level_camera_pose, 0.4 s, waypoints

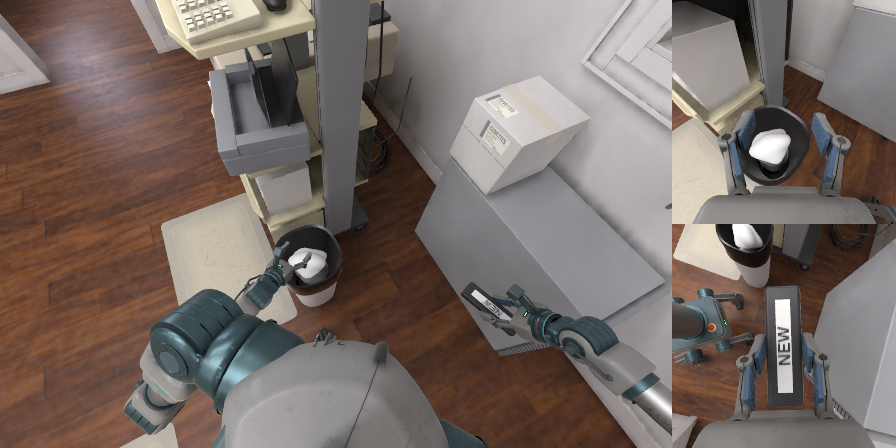R 391 774 180, -30 84 46, 70 -13 70, 44. L -128 944 410, 42 41 81, 89 -1 -46, 72. Base. Camera 1682, 0 88 48, 100 0 0
R598694295470584546570487570044 L468736352542541581589499454072 B500500500

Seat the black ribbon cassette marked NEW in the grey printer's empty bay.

R598693295470584546570487570030 L468736353 B446580483
